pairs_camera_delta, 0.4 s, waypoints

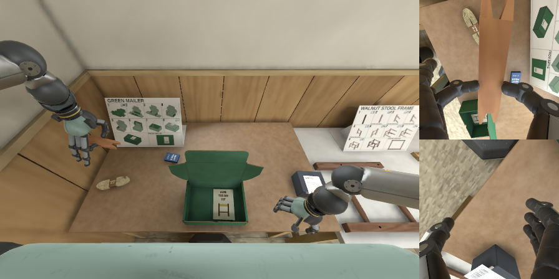R 336 316 598, 0 63 78, -71 -55 44, 109, tips 0 -65 145, 23 62 146, 0 62 147, -23 63 147. L -424 10 573, -1 61 79, 27 -76 59, 30, tips 0 26 129, 23 -82 142, 0 -21 130, -23 -91 139. Base. Head 0 52. Camera 1550, 0 -62 -78

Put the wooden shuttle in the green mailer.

R: position x=+0 y=+0 z=+0 thumb thumb_x=+0 thumb_y=+0 thumb_z=+0 middle middle_x=+0 middle_y=+1 middle_z=+0 ring ring_x=+0 ring_y=+0 ring_z=+0 | L: position x=+81 y=-10 z=-123 rotation rx=-0.4 ry=-6.2 rz=-8.3 grip=-15 thumb thumb_x=+0 thumb_y=-3 thumb_z=-2 index index_x=+0 index_y=+0 index_z=+0 middle middle_x=+0 middle_y=+5 middle_z=-1 ring ring_x=+0 ring_y=+0 ring_z=+0 | base forward=+0 left=+0 turn_left=+0.0 | head pan=+0.0 tilt=-0.1
